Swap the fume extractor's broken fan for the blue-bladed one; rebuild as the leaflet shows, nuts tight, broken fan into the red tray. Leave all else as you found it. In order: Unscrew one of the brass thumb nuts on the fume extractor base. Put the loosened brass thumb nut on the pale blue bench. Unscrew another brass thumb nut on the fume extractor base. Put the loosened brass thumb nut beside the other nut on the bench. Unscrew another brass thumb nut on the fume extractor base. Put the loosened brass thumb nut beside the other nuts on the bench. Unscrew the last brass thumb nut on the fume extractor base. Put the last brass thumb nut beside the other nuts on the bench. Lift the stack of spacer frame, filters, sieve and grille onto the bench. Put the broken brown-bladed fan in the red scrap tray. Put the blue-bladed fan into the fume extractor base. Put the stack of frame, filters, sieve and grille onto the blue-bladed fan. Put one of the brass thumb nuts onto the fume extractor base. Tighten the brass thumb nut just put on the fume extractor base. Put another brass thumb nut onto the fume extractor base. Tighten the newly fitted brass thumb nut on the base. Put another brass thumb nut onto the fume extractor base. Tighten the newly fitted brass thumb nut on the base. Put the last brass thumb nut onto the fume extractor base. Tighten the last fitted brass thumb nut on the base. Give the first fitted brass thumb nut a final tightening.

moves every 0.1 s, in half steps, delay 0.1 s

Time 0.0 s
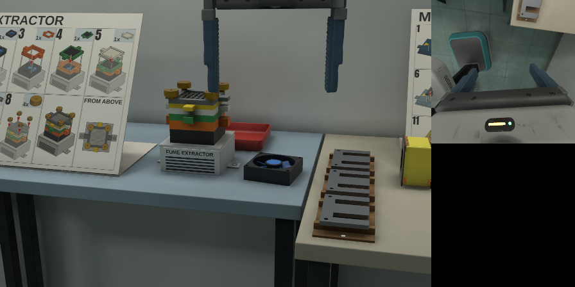C518 R515532395500600500600500494110e436428378

hold
B503500500
B512500500
B524500500
B534500500
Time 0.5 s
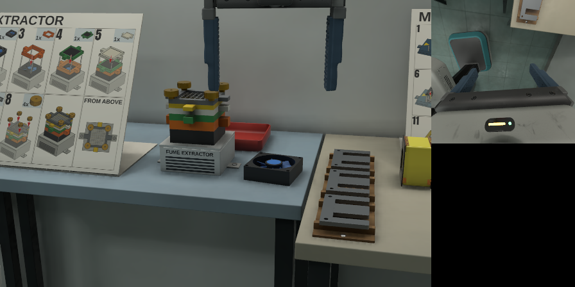C518 R515532398500600501600500494110e436428380

B542500500
B547500500
B549500500
B548500500
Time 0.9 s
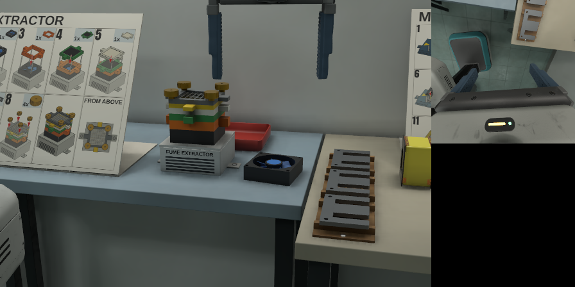C518 R516532416500600500600500494110e437428397

B543500500
B534500500
B523500500
hold
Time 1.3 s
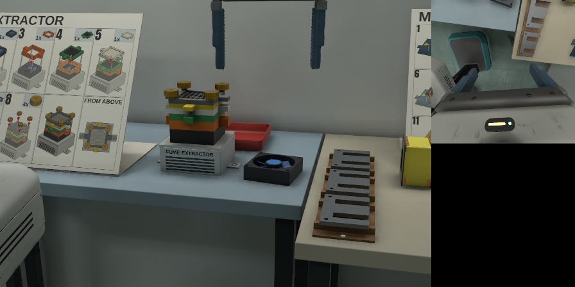C518 R517532432500600500600500494110e438428414

hold
hold
hold
hold
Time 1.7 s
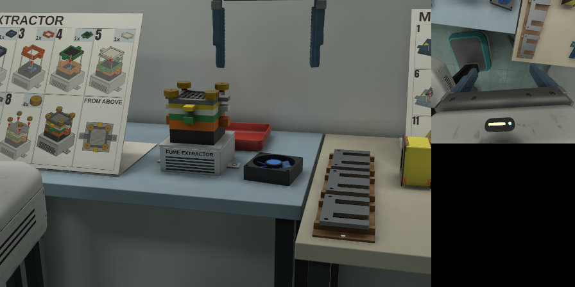C518 R517532433500600500600500494110e439428417

hold
R497494510500506500460
R493490528500514500460
R483490554500524500460
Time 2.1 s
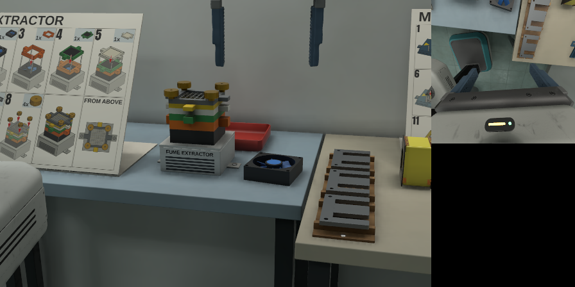C518 R516531436500600500599500489102e438428417

R478496576500532500460
R473498595500538500467
R469500602500542500500
R468500604500542500500
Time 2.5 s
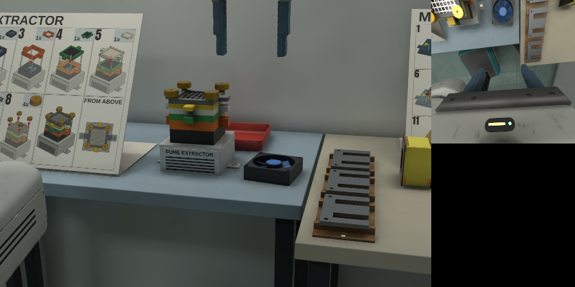C518 R512530451500600500595500468070e437428420

R470500605500542500500
R471500606503542500500
R468500606503542500500
R470500605503542500500
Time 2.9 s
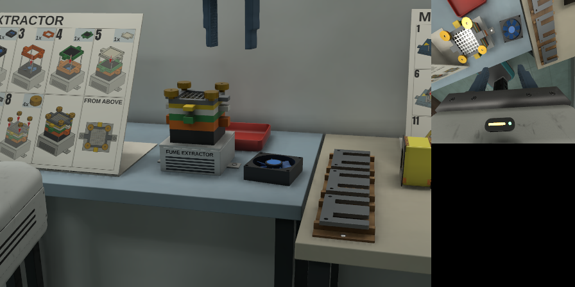C518 R505530475500600500578500438060e437429429

R469504602502542501500
R474522590502544501500
R477540574502546501500
R487548547502538501500
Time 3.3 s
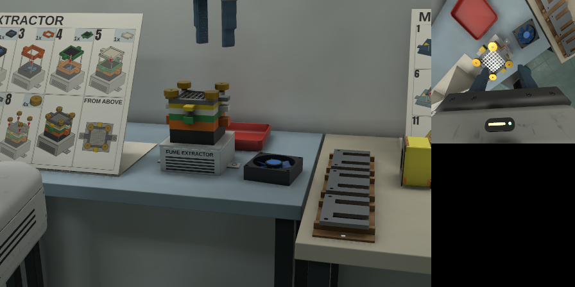C518 R500533492500600500559500419060e439431436

R496542520501524498500
R500526503501512498500
hold
hold
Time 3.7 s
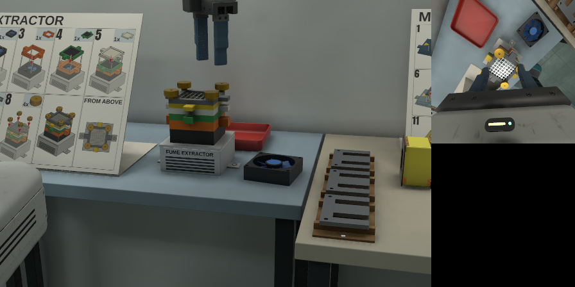C518 R499541497500600500545500411060e442434442

hold
R503494503500500500476
R509494508
R520508517500498500500
R526528522
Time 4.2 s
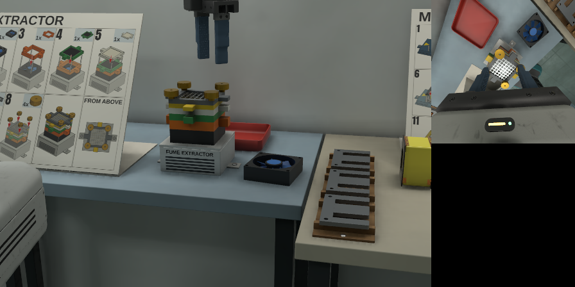C518 R500540497500600500545500411055e442434442

R519548518
R508558509500498500500
R500552500
R501538498
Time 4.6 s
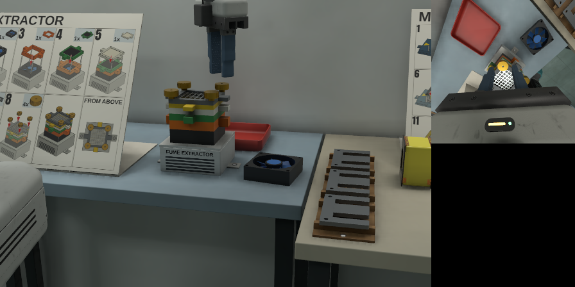C518 R504550501500600500547500411036e449439448

R500518500
hold
hold
hold
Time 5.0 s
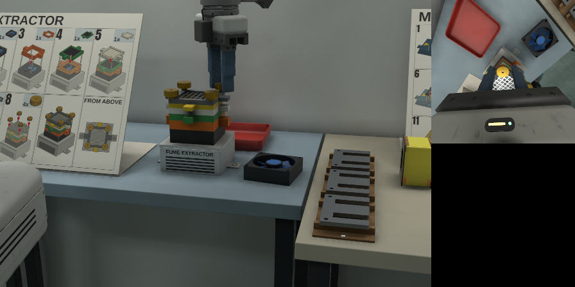C518 R504553501500600500547500412036e450440449

R500500500500500500464
hold
hold
hold
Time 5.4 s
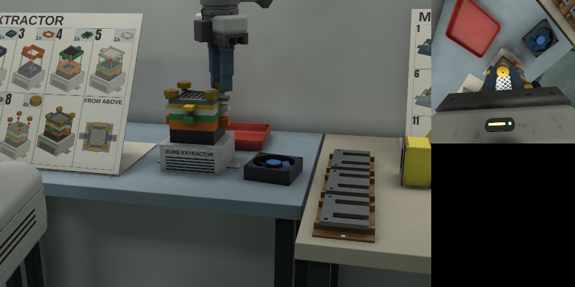C518 R503553501500600500547500412024e450440449

hold
hold
R501500498500492500500
R501500498500454500500
R501500498500414500500
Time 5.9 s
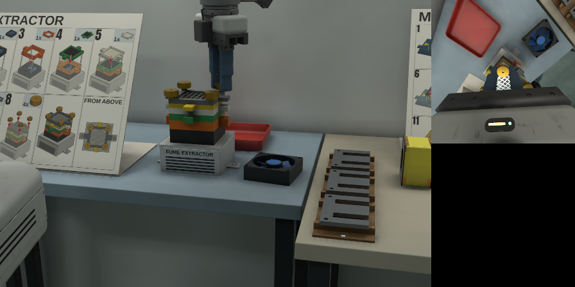C518 R503553501500600500548500412023e450440449

R501500498500390500500
R500500500500392500510
R500500500500430500508
hold
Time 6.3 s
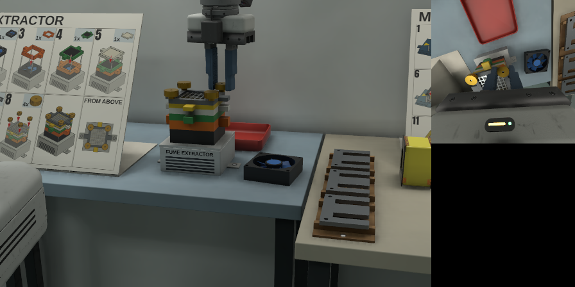C518 R504553501500600500595500469030e450440449

R500500500500496500500
hold
R505498497
R509498495
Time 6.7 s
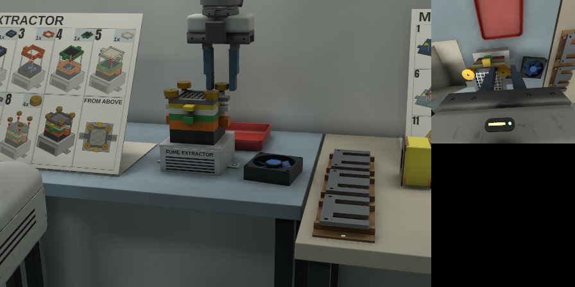C518 R504553501500600500597500474031e450440449

R507500482
R503500471
R513500466
R527500473
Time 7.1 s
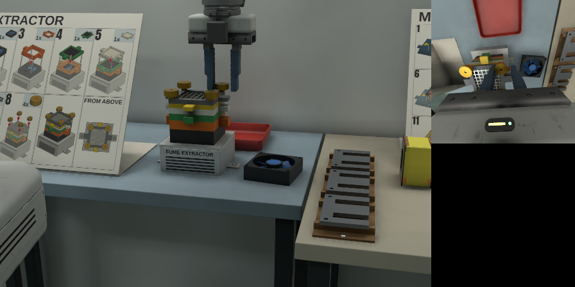C518 R504553498500600501596501474032e450439447

R539500488
R537500502
R530500517
R523500532
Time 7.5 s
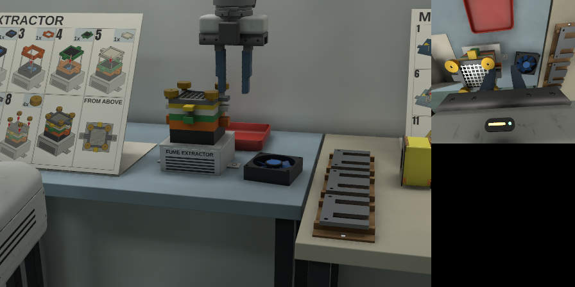C518 R510553494499600500597501474031e452440446

R512500542
R502500541
R489500535
R474500528
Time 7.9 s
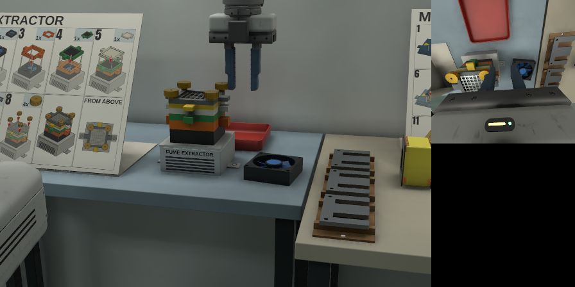C518 R513553500500600500597500474030e455443450

R460500513
R459500497
R467502477
R475502461
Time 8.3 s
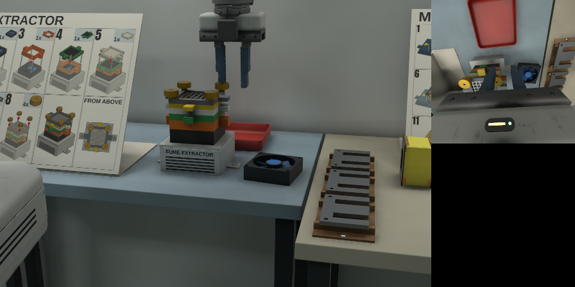C518 R508553505501600501596499473031e452442451

R486502452
R499500457
R513500466
R527500473
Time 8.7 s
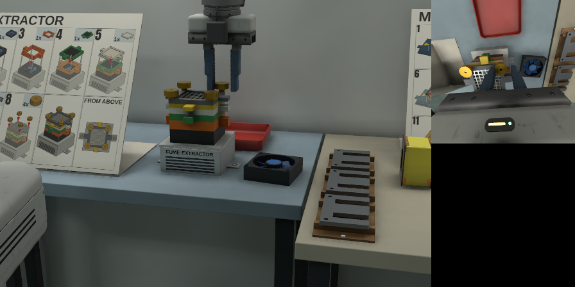C518 R504553498500600501596501473032e450439447

R538500485
R538500501
R527500517
R521500534
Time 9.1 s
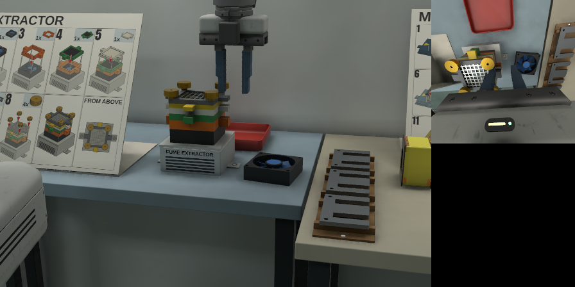C518 R510553494499600500597501474031e452440446

R512500542
R502500541
R489500535
R474500528
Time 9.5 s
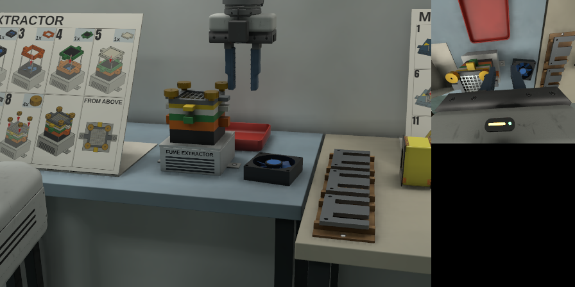C518 R513553500500600500597500474030e455443450

R460500513
R459502497
R467502477
R474502460
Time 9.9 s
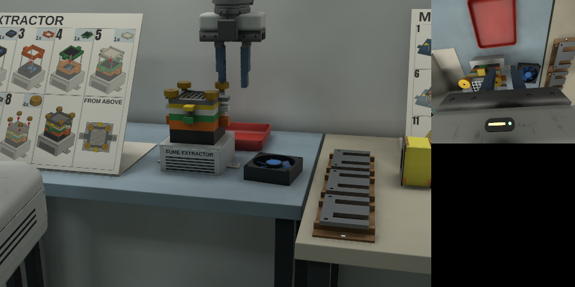C518 R508553505501600501596499473031e451442451

R487500450
R499500457
R513500466
R527498473
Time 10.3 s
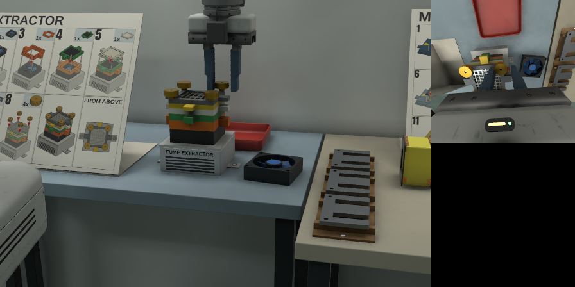C518 R504553497500600501596501474032e450439447

R538498485
R538500501
R527500517
R520500532
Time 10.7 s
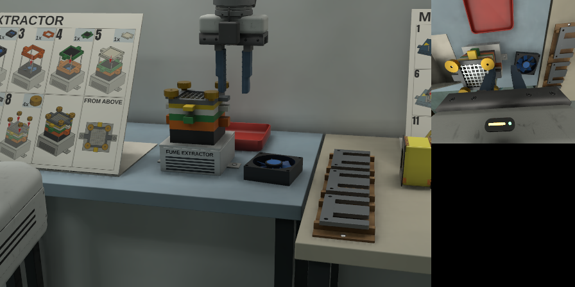C518 R510553494500600500597501474031e452440446

R512500542
R502500541
R489502535
R474502525
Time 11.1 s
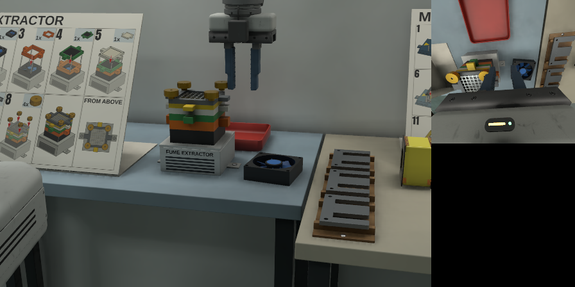C518 R513553501500600500597500474030e455443450

R463502510
R461502496
R468502479
R476502464
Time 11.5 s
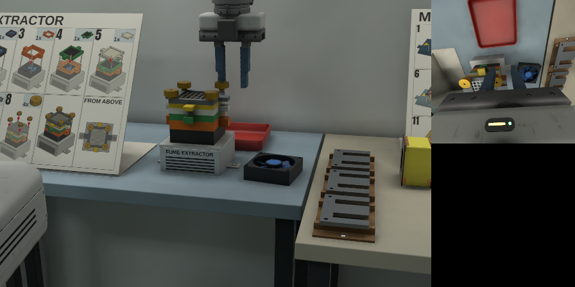C518 R508553505501600501596500473031e452442451

R488500471
R492500491
R493500502
hold
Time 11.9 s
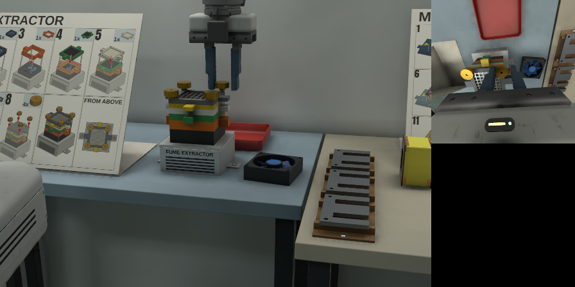C518 R504553501500600501596500473031e450440449

hold
R500500500500500500469
hold
hold
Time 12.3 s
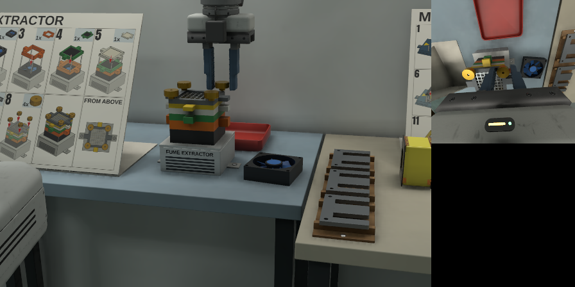C518 R504553501500600500596500474031e450440449

hold
hold
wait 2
R498494499
R498488499
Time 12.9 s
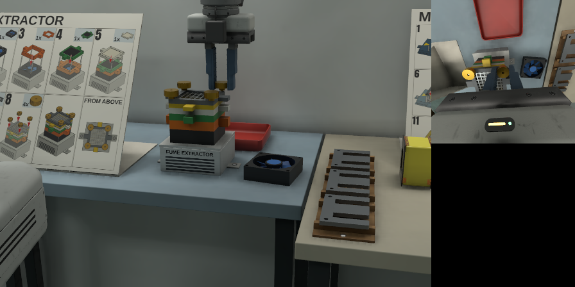C518 R504553501500600500596500474023e450440449

R500488500
hold
hold
hold
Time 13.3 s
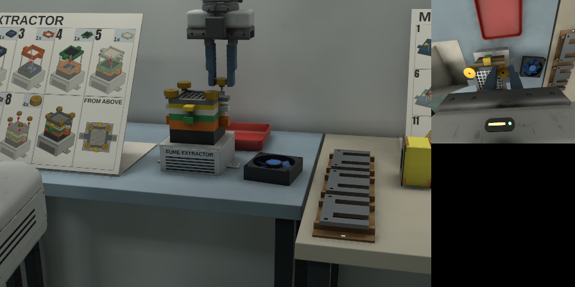C518 R504552501500600500596500474023e449439448

hold
R501480496
R502464488
R503462466
R505478441
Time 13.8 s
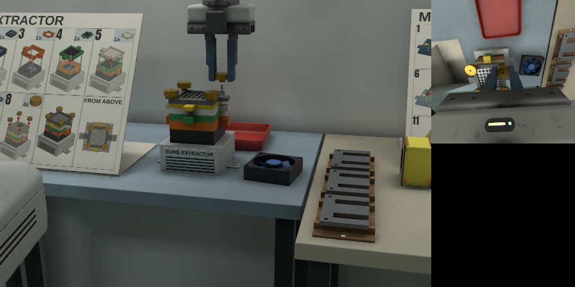C518 R504548500500600501596500474023e448438446

R508494418499500502500
R510506404
R511516400
R510522401
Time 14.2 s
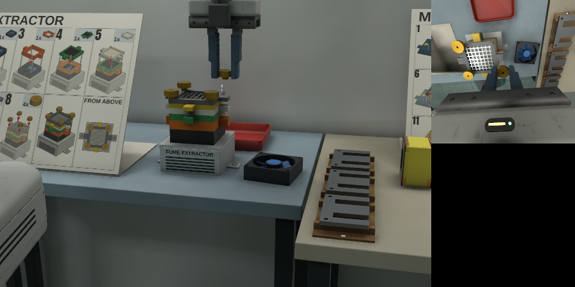C518 R506546482500600501596501474023e445433436

R508540410
R507560423
R505582447
R503594469
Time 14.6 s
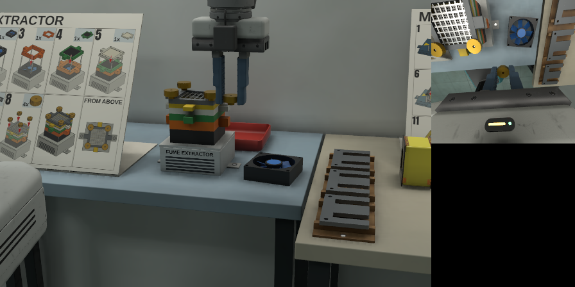C518 R507554466499600501596501474023e448433432

R500600487
R500600497
R500588500
R500572500
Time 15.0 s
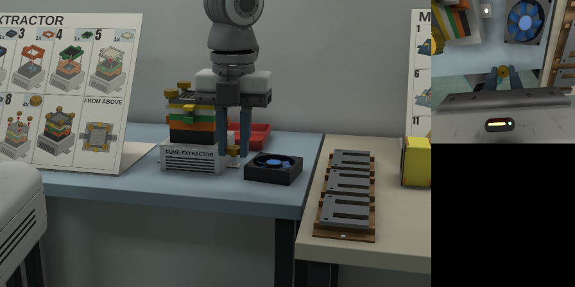C518 R507574462499600500596501474023e460441437

R500550500
R497532500
R497514500
hold
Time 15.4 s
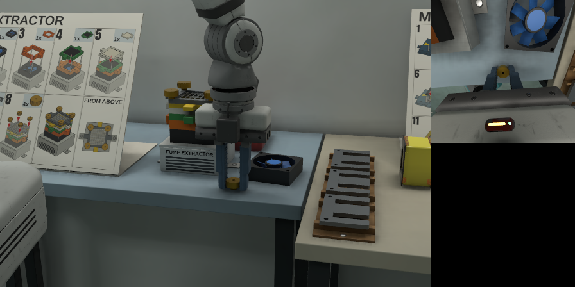C518 R507586462500600500596500473023e467447441

hold
R500504500500500500513
hold
hold
hold
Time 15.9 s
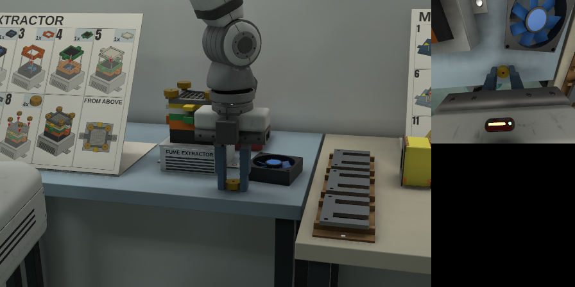C518 R507587462500600500596500474029e467447441

hold
hold
R500490500500502500500
R500470500500504500500
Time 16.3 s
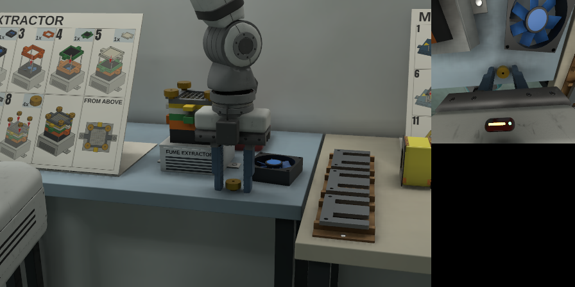C518 R507586462500600500596500473036e467447441

R500440500500514500500
R500414500500526500500
R498398506500536500500
R496394515500540500500
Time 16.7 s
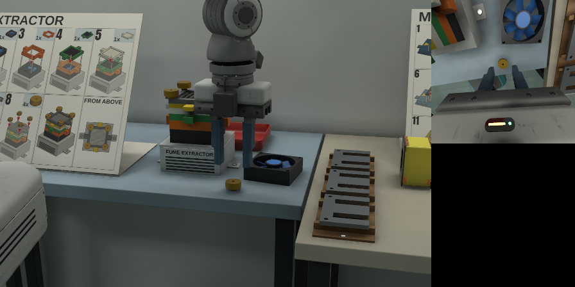C518 R507573462500600500592500461036e460441437

R490398531500542500500
R484406544500542500500
R477416559500542500500
R473428569500542503500
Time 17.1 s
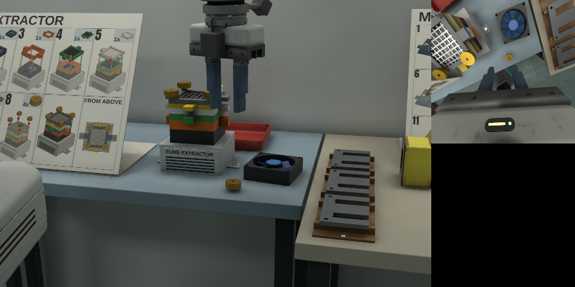C518 R505552469501600500576500436036e447433433

R473462569500544503500
R478508560500548500500
R484540541500542500500
R492544519
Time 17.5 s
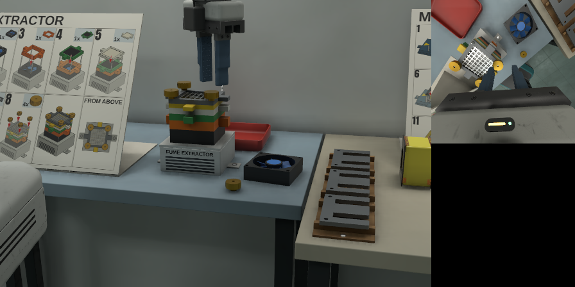C518 R500548482500600500552500414036e442432436

R497532503502506501500
hold
R500504500
hold
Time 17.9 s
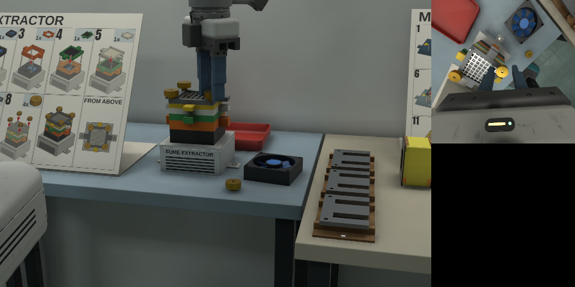C518 R499553483500600500547500412036e445434439

hold
R500500500500500500464
hold
hold
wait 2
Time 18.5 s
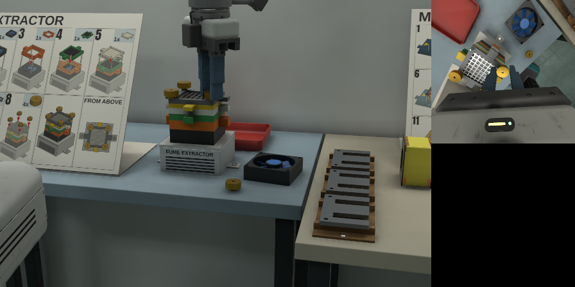C518 R499553484500600500547500412024e445434439

hold
R501500498500476500500
R501500498500432500500
R501500498500398500500
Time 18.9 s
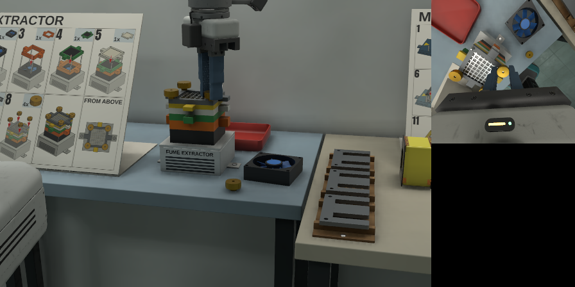C518 R499553484500600500551500414023e445434439

R501500498500386500500
R501500498500410500510
R501500498500452500508
hold
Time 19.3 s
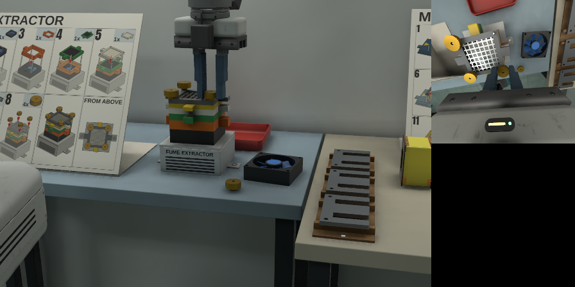C518 R499553484500600500596500471023e445434439

hold
R501500498
R507500498
R506500490
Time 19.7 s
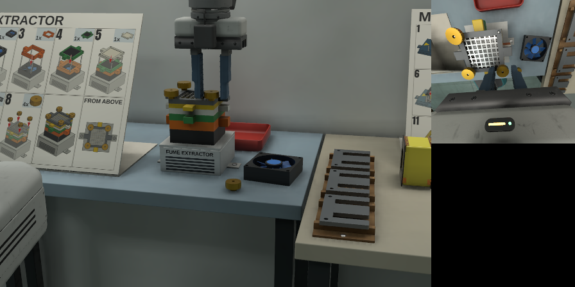C518 R499553483500600500596500474033e445434439

R502500476
R507498467
R521498468
R534498481
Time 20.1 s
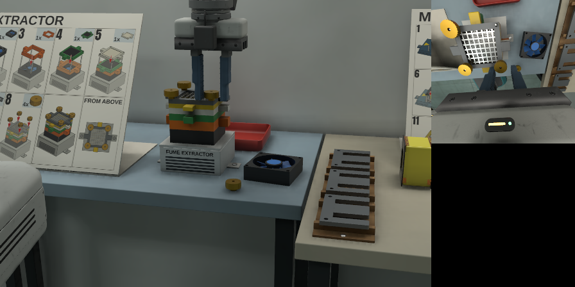C518 R499554480499600500596501474032e445434437

R539498497
R534500510
R526500525
R518500538
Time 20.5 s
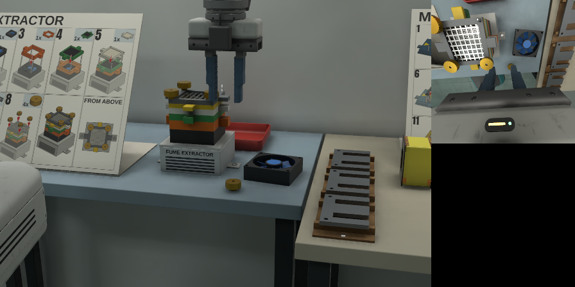C518 R506553478499600500597501474031e449436438

R508500543
R496500539
R481500531
R465500520
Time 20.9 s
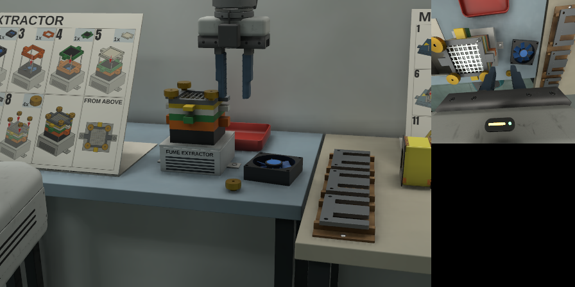C518 R509553484500600500597500474030e450437441

R456500505
R463502488
R472502468
R480502455
